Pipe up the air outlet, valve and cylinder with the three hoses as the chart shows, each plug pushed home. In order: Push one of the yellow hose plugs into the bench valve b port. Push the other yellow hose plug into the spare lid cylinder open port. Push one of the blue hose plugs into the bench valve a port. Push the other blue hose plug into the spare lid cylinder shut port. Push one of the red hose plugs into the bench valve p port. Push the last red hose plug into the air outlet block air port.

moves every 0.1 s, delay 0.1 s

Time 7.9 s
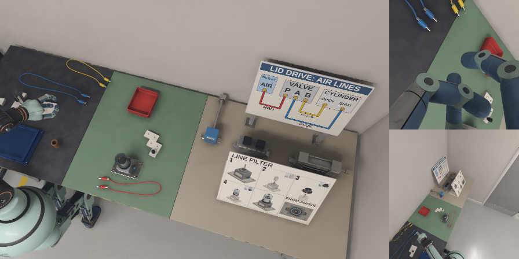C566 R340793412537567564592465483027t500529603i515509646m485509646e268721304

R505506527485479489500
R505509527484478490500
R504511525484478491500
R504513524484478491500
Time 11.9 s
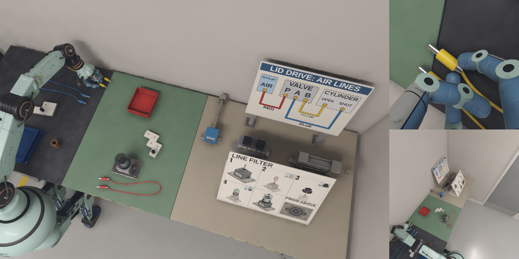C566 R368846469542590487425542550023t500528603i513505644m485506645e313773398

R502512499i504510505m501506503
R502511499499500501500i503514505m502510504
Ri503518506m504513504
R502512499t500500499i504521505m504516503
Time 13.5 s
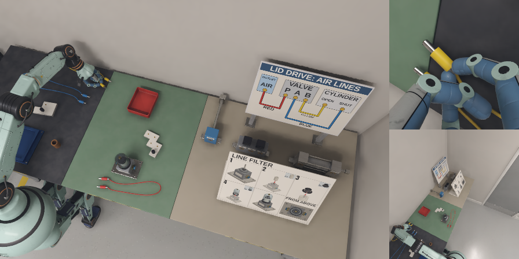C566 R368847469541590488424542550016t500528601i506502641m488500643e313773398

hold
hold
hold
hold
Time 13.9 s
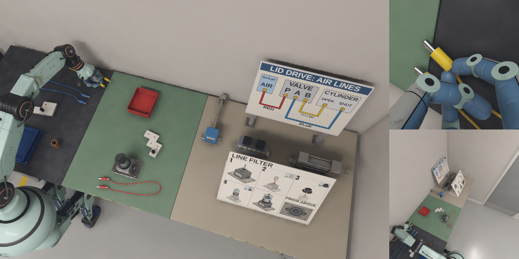C566 R368847469541590488424542550016t500528601i506502641m488500643e313773398

R502496497499499500500
R502482496499499499500
R500464495499498497500m517500492
R497451494499497495500t500500499i485497491m518496490
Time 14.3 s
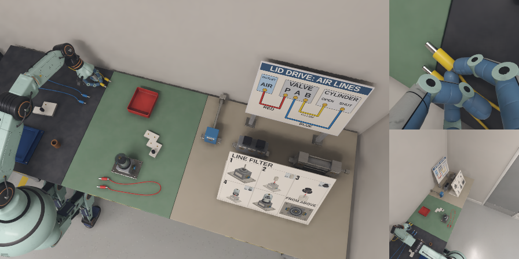C566 R369842468543590487424543549017t500528601i507504642m488503645e313771397

R495446492500496494500i484496489m519495489
R494446491500496494500i483496489m519494489
R494445490500496494500t500500501
R493446490500496494500m520495488
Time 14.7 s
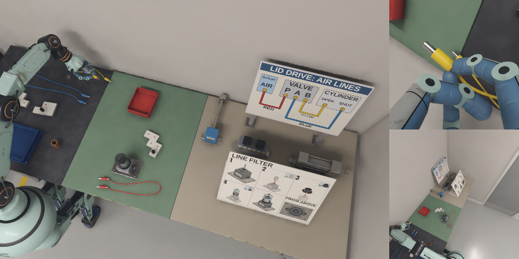C566 R366815464552585491426550544016t500528600i506503641m488501644e307755388

R493445489501496494500
R494445488501497494500
R496446486501497494500
R496447485501496494500
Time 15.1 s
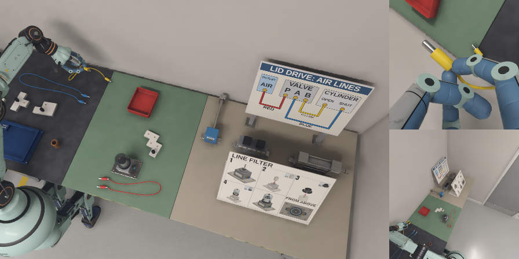C566 R364791459560580496428556541016t500528601i506503641m488500644e302743378

R496448482500496494500
R497448480500497494500
R497450477499498493500
R496451474499498493500
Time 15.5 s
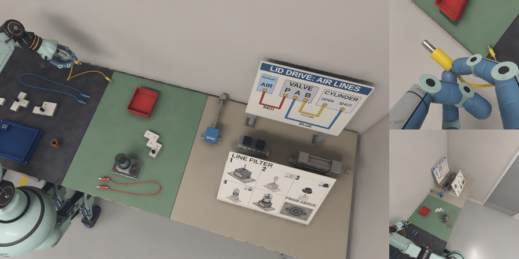C566 R363771451566575499431562538016t500528601i506503641m488500644e299737370

R495453472499497494500
R494454470499498494500
R495455468498499494500
R497456467498499493500
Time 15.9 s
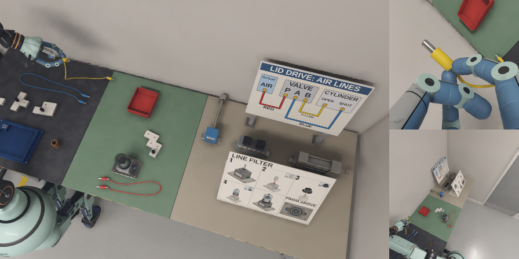C566 R360750439573568501436569534016t500529601i506503641m488500644e295729358

R500456466499498493500
R504457467499498493500
R513458473500497492500
R522460481501496490500
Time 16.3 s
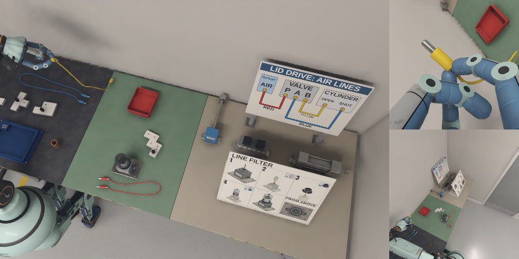C566 R363728423581558503444577531016t500528601i506503641m488500644e291723343

R533464492502496489500
R541470502502495489500
R541478509501496490500
R538484510501497492500
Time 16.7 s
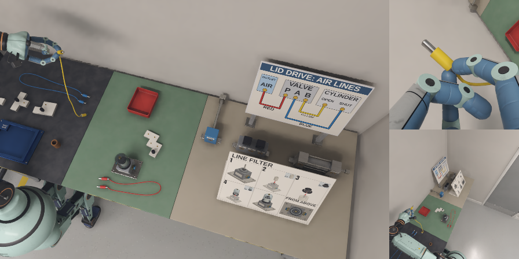C566 R379714422589545510454584529016t500528601i506503641m488500644e293723344

R528490508501498495500
R518493505
R508497503500499498500
hold
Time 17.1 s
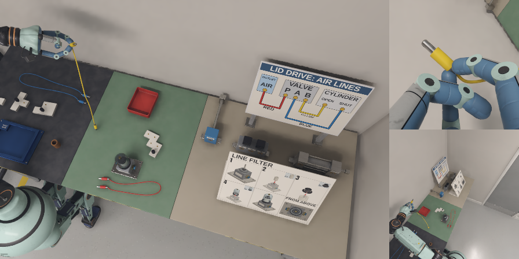C566 R388710425590541512457586529016t500528601i506503641m488500644e297725349

hold
R500500500
hold
hold
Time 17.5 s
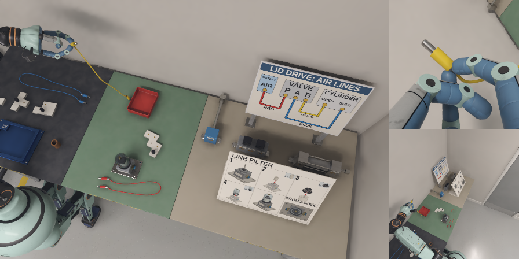C566 R388710425591541512458586528016t500528601i506503641m488500644e296725348

hold
hold
B500498500
B499495500
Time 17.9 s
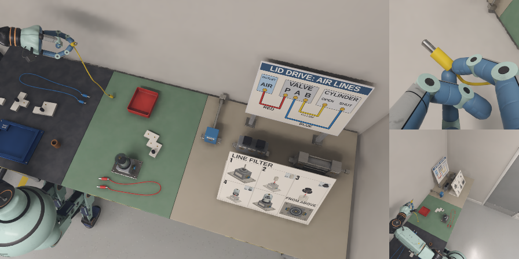C566 R388710425591540512458586528016t500529601i506503641m488500644e297725348

B499493500
B499490500
B500487500
B499484500
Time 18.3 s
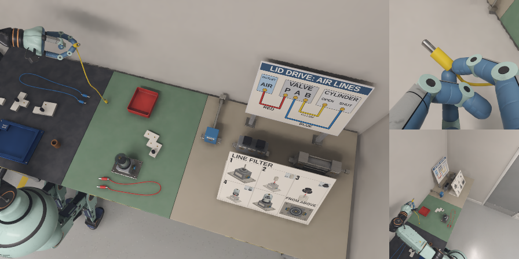C566 R392710423591540512458586529016t500528601i506503641m488500644e301725347

B499481500
B499479500
B499477500
B498474500
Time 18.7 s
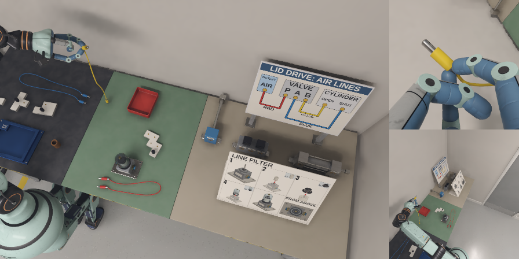C566 R401710420591540512458586529016t500529601i506503641m488500644e309725344

B498472500
B498470500
B498468500
B498467500
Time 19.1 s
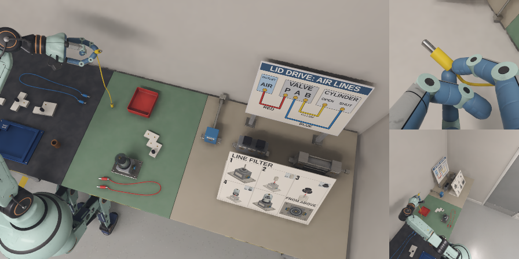C566 R413710415591540512458586528016t500528601i506503641m488500644e322725339

B498466500
B498464500
B498463500
B498462500
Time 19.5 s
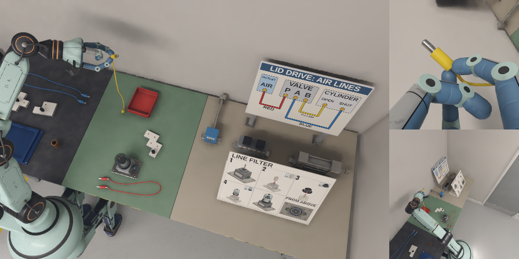C566 R426710411591540512458586529016t500528601i506503641m488500644e333725335

B498461500
B498461500
B498462500
B498461500
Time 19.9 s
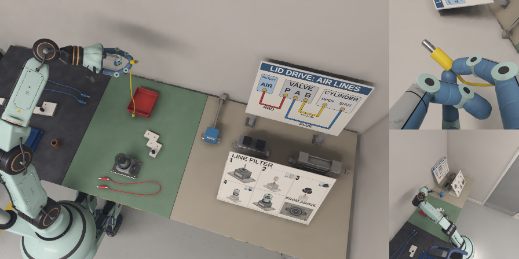C566 R445710404591541512458586529016t500529601i506503641m488500644e353725328

B497462500
B497462500
B498462500
B498464500
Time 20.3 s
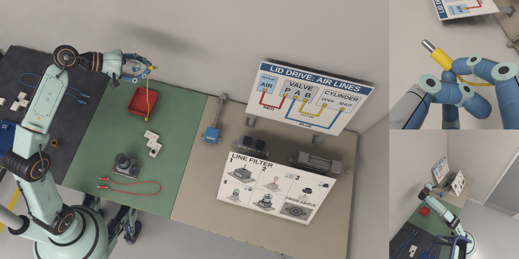C566 R458710399591540512458586529016t500528601i506503641m488500644e365725324

B498465500
B498466500
B498467500
B498469500
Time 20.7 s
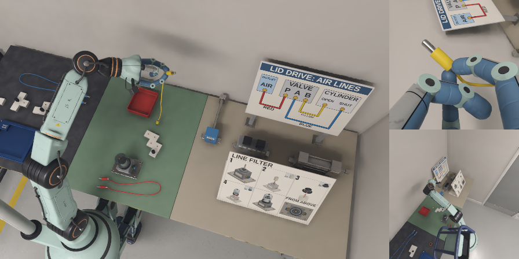C566 R475710394591541512458586529016t500528601i506503641m488500644e383725317

B498471500
B499473500
B499475500
B499478500
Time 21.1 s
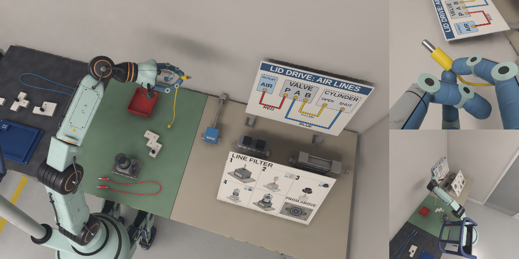C566 R485710390591541512458586529016t500528601i506503641m488500644e392725314

B499481500
B499483500
B499485500
B499488500
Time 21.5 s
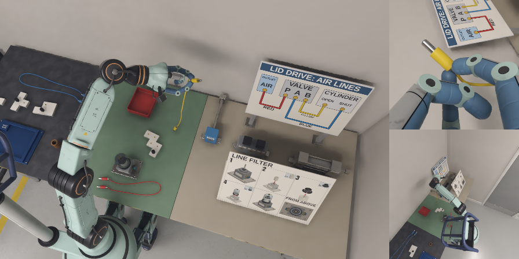C566 R493710387591541512458586529016t500528601i506503641m488500644e401725311

B499491500
B500494500
hold
hold
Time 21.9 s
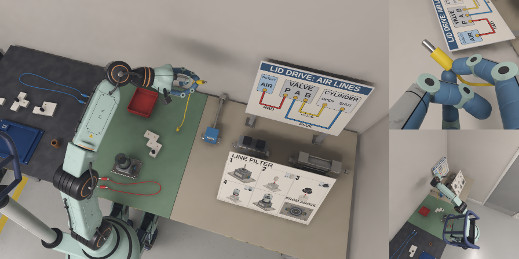C566 R496710386591541512458586529016t500529601i506503641m488500644e405725310

hold
hold
hold
hold
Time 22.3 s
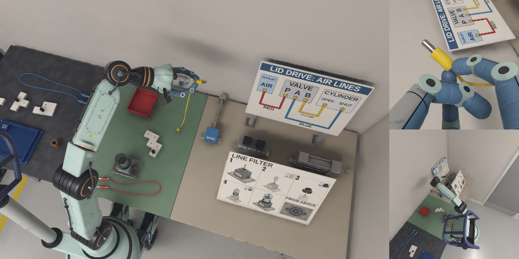C566 R496710386591541512458586529016t500528601i506503641m488500644e405725310

hold
hold
hold
hold
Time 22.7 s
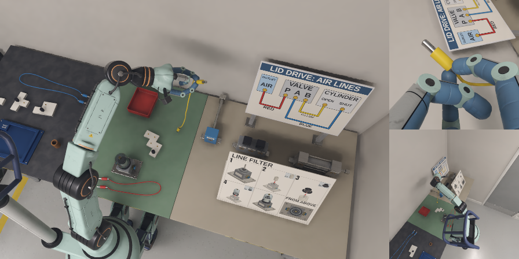C566 R496710386591541512458586529016t500528601i506503641m488500644e405725310

hold
hold
hold
R509504499496500498500
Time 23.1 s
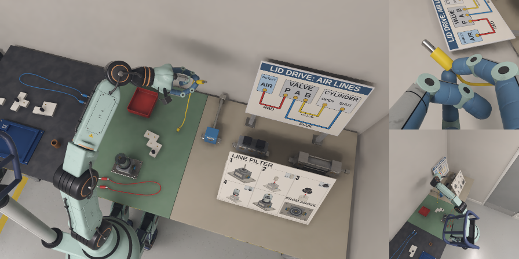C566 R496710386591541512458586529016t500528601i506503641m488500644e405725310

R520509498490501496500
R531513496485501495500
R539514493481501495500
R542516488479501496500
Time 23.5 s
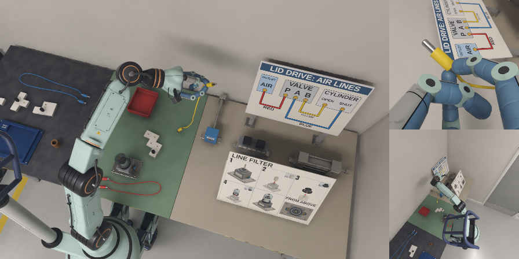C566 R507714384593537505463592513016t500528601i506503641m488500644e407726313

R542520485479501498500
R541523483479502499500
R539526482478502499500
R536529482477501500500
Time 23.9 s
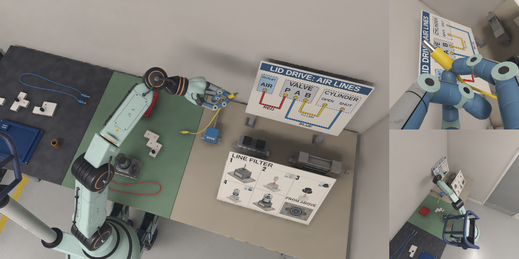C566 R525723377594534491465592483016t500528601i506503641m488500644e415730318

R531531483477501501500
R524534487476501502500
R519538492474501502500
R511541500473500502500
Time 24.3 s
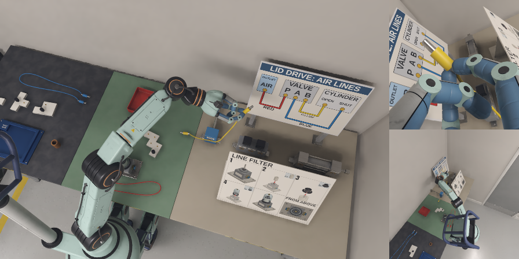C566 R538738370593530478463579452016t500528601i506503641m488500644e421734320

R503543506474500503500
R497544509475500503500
R495547510476501503500
R495550508478502504500
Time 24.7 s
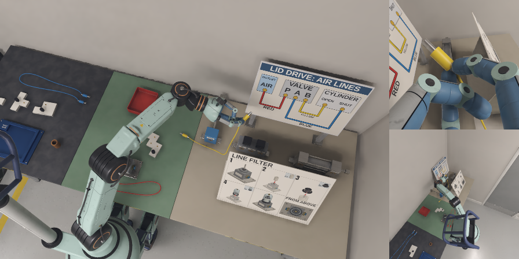C566 R539760373592522466460549423016t500528601i506503641m488499644e426740328

R497551505480502504500
R500552499481503504500
R503552494482503503500
R508552489484501503500
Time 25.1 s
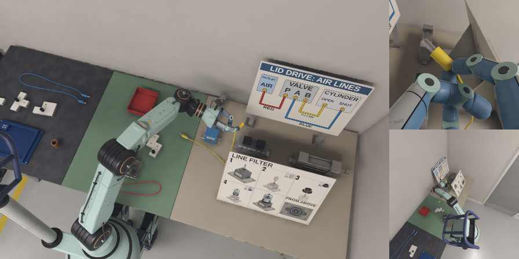C566 R539783373589515457455522414016t500528601i506503641m488499644e430748335

R512550484486500504500
R516549479488499504500
R519547476489497504500
R522544475491494505500
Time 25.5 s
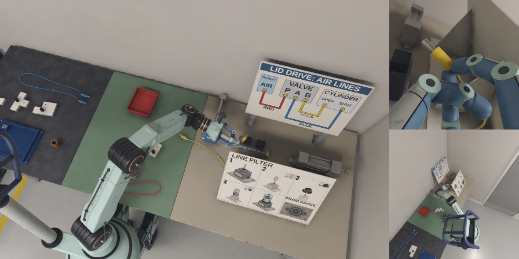C566 R545804364589511456456502410016t500528601i506503641m488499644e437754337

R524541473494492506500
R524538475496489508500
R523534478498486510500
R519529484501484511500
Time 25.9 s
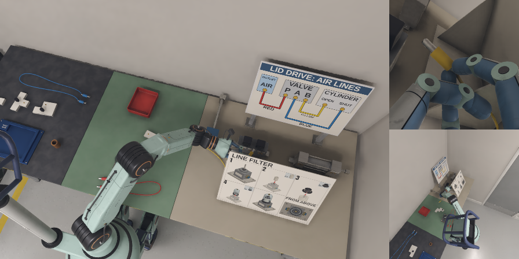C566 R555819355593517467468491406016t500528601i506503641m488499644e442755334

R514524489502483512500
R509518495502484511500
R506515499502486510500
R506511500502490507500
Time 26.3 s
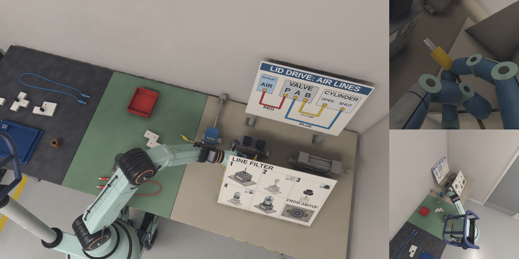C566 R561831352594534492495490401016t500528601i506503641m488499644e446751326

R506508500501494505500
R504505500
hold
hold
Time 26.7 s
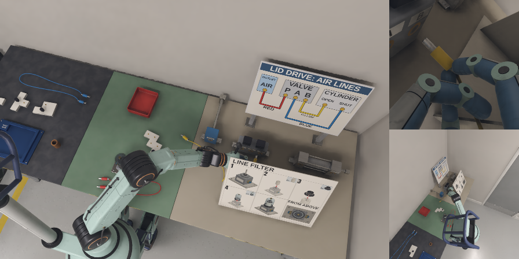C566 R562833352592538497501491400016t500528601i506503641m488499644e447751325

hold
R504501505500496502500
R508504508501493503500
R511508506501495502500
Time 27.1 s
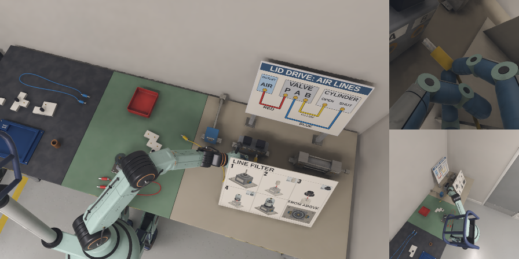C566 R564834353592540501505491400016t500528601i506503641m488499644e447751324

R512509503500498501500
R510508501
R506505500
hold
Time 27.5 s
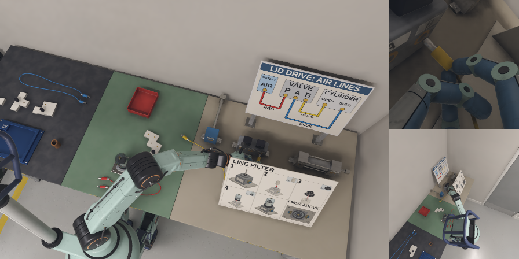C566 R568838354591541504508492401016t500528601i506503641m488499644e451756324

R501500500
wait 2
R500500501
R500500502
R501500503500501500500
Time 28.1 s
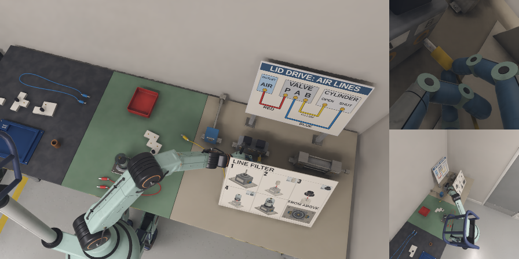C566 R569838355591541504508492401016t500528601i506503641m488499644e452756324

R501500505
R501500507
R501499509
R501499511
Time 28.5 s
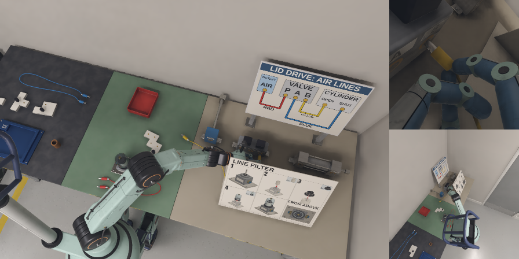C566 R569838357591541503507492401016t500528601i506504641m488499644e452757326

R501499512
R501500513
R501499513500499500500
R501498515t500500501m521493487
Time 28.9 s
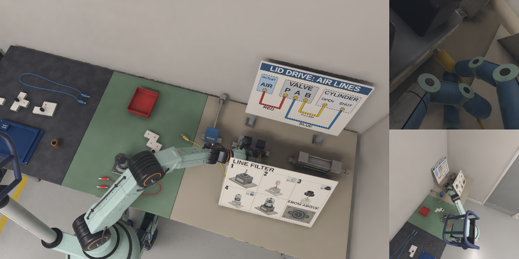C566 R569838360591541502506492401018t500529601i505508642m487503645e452758327

R502498516i486489489m522490486
R502499516i486489489m522489487
R502500514t500498497m522489487
R502499515t500495500
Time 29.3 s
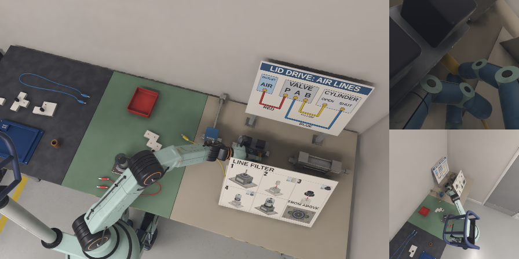C566 R569837362591542502506492401023t500529601i504512642m486508646e452759328

R502499514t500493504
R502500508
R501501501t500499504
R501502496t500499502i485490489
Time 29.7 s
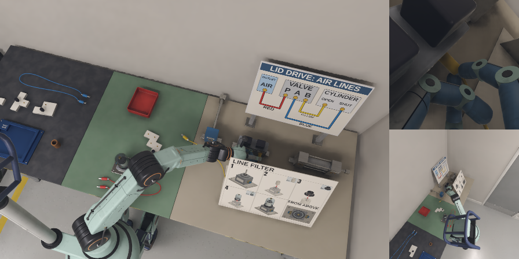C566 R569837362591542504508492401021t500527598i504511642m486507646e452759327

R500502493t500499499i484492488
R500501494t500501500m520493488
Rt500502503i482496489m518497490
Ri482498489m518499491
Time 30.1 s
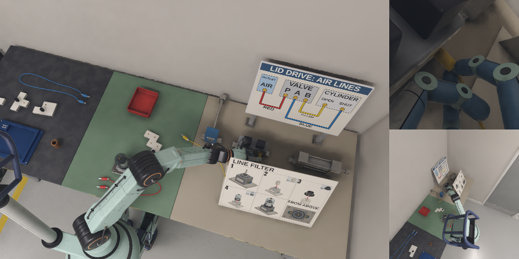C566 R570838360591541504508492401015t500526599i506505641m488501644e452758327

hold
Rt500500499i502503500m498503499
Rt500500498i508505499m492505499
Rm492505499
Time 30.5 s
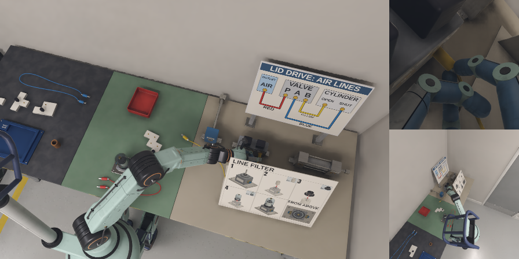C566 R570838360591541503507492401018t500528602i507505641m487501644e452758326

Ri509505499m491505499
Rt500500501i506502504m498503502
Ri501499504m503502503
Rt500500502i497497503m506501503
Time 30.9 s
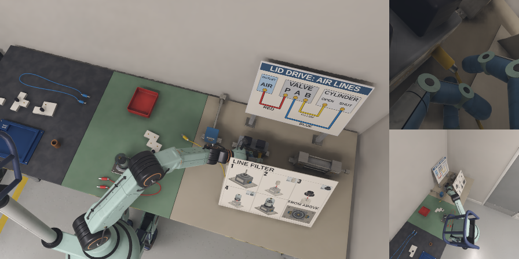C566 R570838359591541503507492401031t500528601i516511642m479507644e452758326

Ri498498503m505501502
hold
hold
Ri500500501
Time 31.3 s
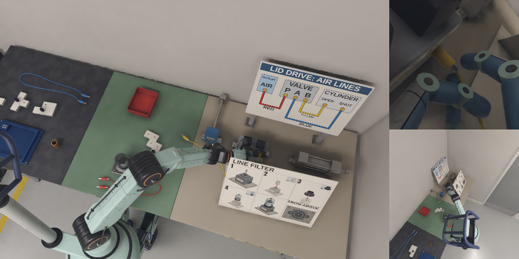C566 R569838359591541503507492401027t500528603i515509646m484508647e452758326

hold
hold
R492494501
R482486502500499500500
R472477505501497500500
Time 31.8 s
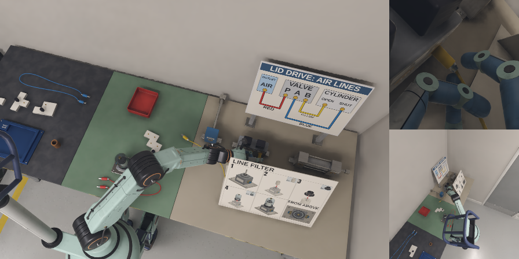C566 R568837360591541503507492401027t500528603i515509647m483508647e451756326

R466472507502495501500
R462470509502493503500
R460473508503491506500
R460478506503490509500
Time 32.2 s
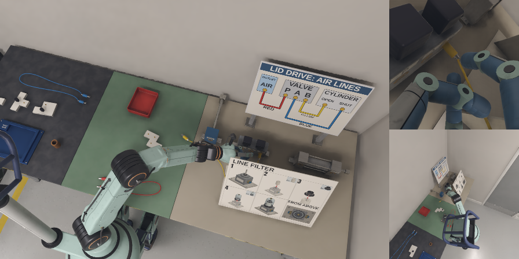C566 R554825363590543511515494401026t500528603i515509647m485508647e439744323

R459484505503490511500
R461492504502489514500
R463498503502489516500
R465503502502489517500
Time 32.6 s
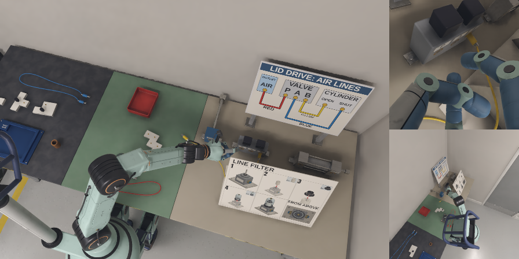C566 R536818366579555526530502405026t500528603i515509647m485508647e425732315

R467506503501488518500
R468508503501487519500
R468509503501488521500
R469507505501488521500
